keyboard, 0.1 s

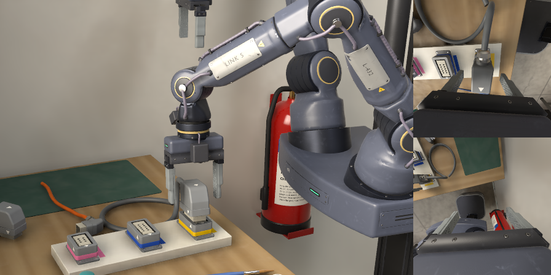R -27 327 1622, 0 100 0, -33 0 94, 110. L -6 576 1270, 5 99 -12, 94 0 34, 85. Camera 677, 1 34 94, 100 -3 0

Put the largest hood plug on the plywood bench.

L> x40
